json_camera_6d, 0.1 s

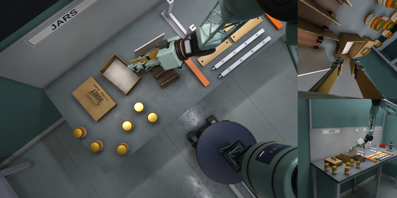R -68 -160 998, -81 16 56, -30 71 -64, 22. Camera 1104, 0 -10 -99
{"arm": {"position": [-0.068, -0.160, 0.998], "rotation": [0.500, 0.683, 0.532, -0.296, 0.712, -0.636], "gripper": 0.022}}

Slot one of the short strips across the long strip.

{"arm": {"position": [-0.046, -0.157, 0.997], "rotation": [0.583, 0.554, 0.595, -0.176, 0.800, -0.573], "gripper": 0.022}}
